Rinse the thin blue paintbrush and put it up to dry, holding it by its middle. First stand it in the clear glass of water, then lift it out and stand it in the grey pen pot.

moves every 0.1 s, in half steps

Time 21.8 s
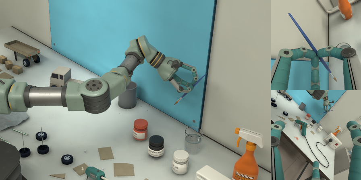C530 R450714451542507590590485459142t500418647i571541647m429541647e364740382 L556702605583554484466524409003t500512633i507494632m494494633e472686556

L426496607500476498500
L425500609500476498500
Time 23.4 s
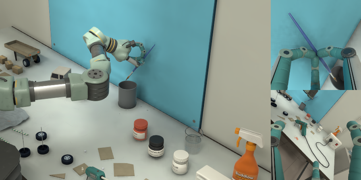C530 R450714451542507590590485459142t500418647i571541647m429541647e364740382 L513708669582549530518528406003t500512633i507494632m494494633e470691583

hold
hold
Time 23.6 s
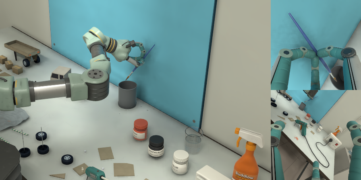C530 R450714451542507590590485459142t500418647i571541647m429541647e364740382 L513708669582549530518528406003t500512633i507494632m494494633e469691583

Re504500501 L492528501e500528498
L486560502500498498500
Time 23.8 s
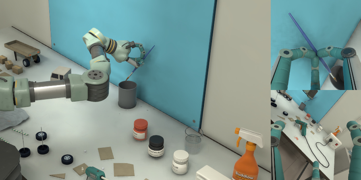C530 R450714451542507590590485459142t500418647i571541647m429541647e364740382 L513709669582549530518528406003t500512633i507494632m494494633e469692583

L481586504
L479590505498500498500
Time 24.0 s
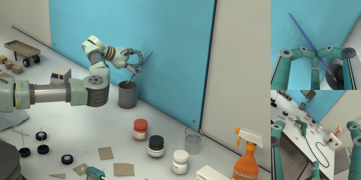C530 R450714451542507590590485459142t500418647i571541647m429541647e364740382 L511717670582548531519528406003t500512633i507494632m494494633e469697583

L481582506
L483568504
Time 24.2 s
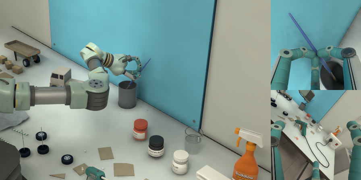C530 R450714451542507590590485459142t500418647i571541647m429541647e364740382 L510726670582548530519527406003t500512633i507494632m494494633e469701583

L488552502498498500500
L490540501e496530499
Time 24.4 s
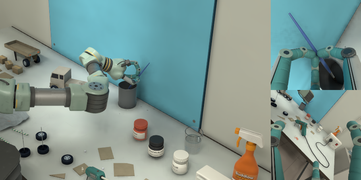C530 R450714451542507590590485459142t500418647i571541647m429541647e364740382 L509731671582548531520526406003t500512633i507494632m494494633e468704583

L492530501
L492522501498500498500
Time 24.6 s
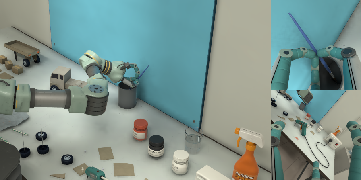C530 R450714451542507590590485459142t500418647i571541647m429541647e364740382 L508734671582548531520526406003t500512633i507494632m494494633e468707583

hold
L496504499
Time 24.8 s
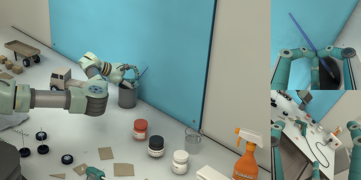C530 R450714451542507590590485459142t500418647i571541647m429541647e364740382 L508735671583547530520525405003t500512633i507494632m494494633e468708584

L498498500
hold
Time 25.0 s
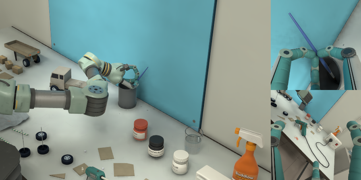C530 R450714451542507590590485459142t500418647i571541647m429541647e364740382 L508735671583547530520525405003t500512633i507494632m494494633e468708584

hold
hold
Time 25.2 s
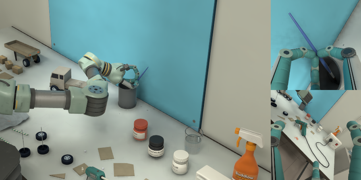C530 R450714451542507590590485459142t500418647i571541647m429541647e364740382 L508735671583547530520525405003t500512633i507494632m494494633e468708584

Lt500495497m504505496
Lt500500499i501501498m499502498
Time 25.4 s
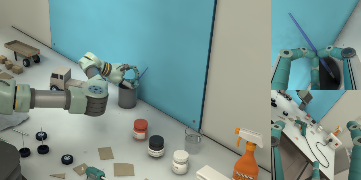C530 R450714451542507590590485459142t500418647i571541647m429541647e364740382 L508735671583547530520525405003t500512633i507494632m494494633e468708584

Lt500508500i509496500m491497499
Lt500513500i515493500m485493500
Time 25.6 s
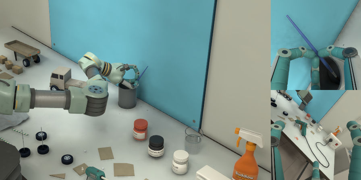C530 R450714451542507590590485459142t500418647i571541647m429541647e364740382 L508735671583547530520525405012t500516632i511493632m490493632e468708584

Lt500513501i515493501m485493501
Lt500507501i509495501m490495501
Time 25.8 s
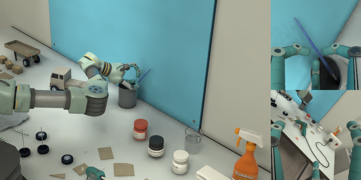C530 R450714451542507590590485459142t500418647i571541647m429541647e364740382 L508735671583547530520525405031t500525633i520488632m480488632e468708584

Lt500503500
hold
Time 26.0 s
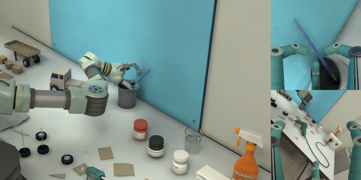C530 R450714451542507590590485459142t500418647i571541647m429541647e364740382 L508735671583547530520526405035t500526633i522487633m478487633e468708584

hold
hold
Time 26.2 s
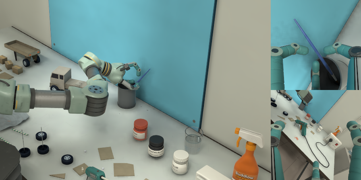C530 R450714451542507590590485459142t500418647i571541647m429541647e364740382 L508735671583547530520526405036t500527633i522487633m478487633e468708584

L496496499
L492488497
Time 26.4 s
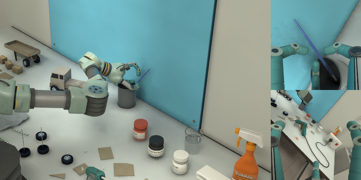C530 R450714451542507590590485459142t500418647i571541647m429541647e364740382 L508735671583548530520526405036t500527633i522487633m478487633e468708584

L486478496m498500500
L477462493m499500500
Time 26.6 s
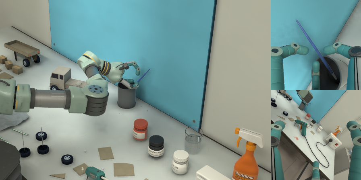C530 R450714451542507590590485459142t500418647i571541647m429541647e364740382 L507733670583547530520526405037t500527633i522487633m477487633e468707584

L467446488m501500500
L454426484m501500500
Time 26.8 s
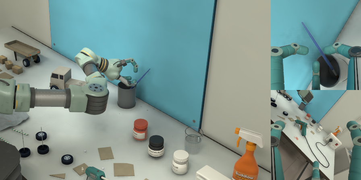C530 R450714451542507590590485459142t500418647i571541647m429541647e364740382 L504729669583547530520526405037t500527633i522487633m477487633e468706583

L442412480
L436404478e504464501
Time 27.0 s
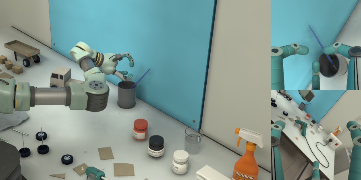C530 R450714451542507590590485459142t500418647i571541647m429541647e364740382 L500723668583547531520526405036t500527633i522487633m477487633e469702583

L438410478
L458438484
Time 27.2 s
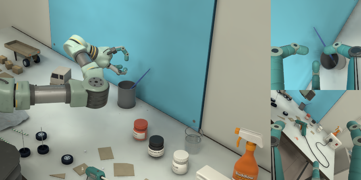C530 R450714451542507590590485459142t500418647i571541647m429541647e364740382 L494713665583547531520526406036t500527633i522487633m477487633e469699583

L479468493
hold
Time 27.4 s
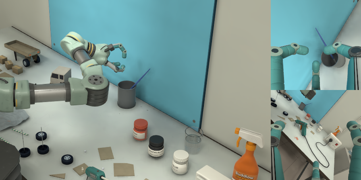C530 R450714451542507590590485459142t500418647i571541647m429541647e364740382 L492711665583547531520526405036t500527633i522487633m477487633e469697584

hold
hold
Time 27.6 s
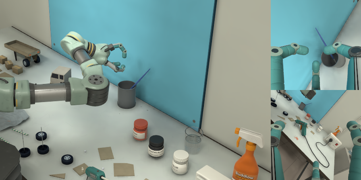C530 R450714451542507590590485459142t500418647i571541647m429541647e364740382 L493711665583547530520525405036t500527633i522487633m477487633e469697584

hold
hold
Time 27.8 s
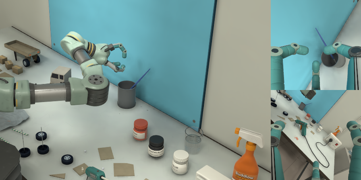C530 R450714451542507590590485459142t500418647i571541647m429541647e364740382 L493711665583547530520525405036t500527633i522487633m477487633e469697584

hold
hold
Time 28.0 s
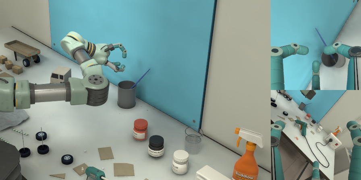C530 R450714451542507590590485459142t500418647i571541647m429541647e364740382 L493711665583547530520525405036t500527633i522487633m477487633e469697584

hold
hold
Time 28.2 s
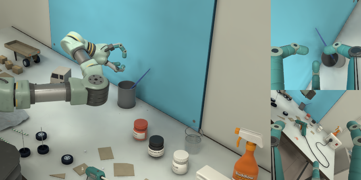C530 R450714451542507590590485459142t500418647i571541647m429541647e364740382 L493711665583547530520525405036t500527633i522487633m477487633e469697584

hold
hold
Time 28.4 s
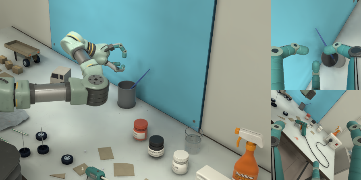C530 R450714451542507590590485459142t500418647i571541647m429541647e364740382 L493711665583547530520525405036t500527633i522487633m477487633e469697584

hold
hold
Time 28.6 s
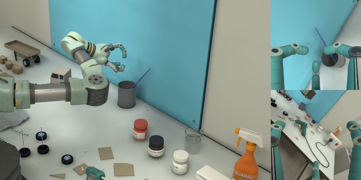C530 R450714451542507590590485459142t500418647i571541647m429541647e364740382 L493711665583547530520525405036t500527633i522487633m477487633e469697584

hold
hold
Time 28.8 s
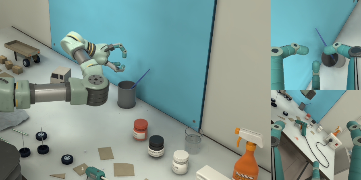C530 R450714451542507590590485459142t500418647i571541647m429541647e364740382 L493711665583547530520525405036t500527633i522487633m477487633e469697584

done
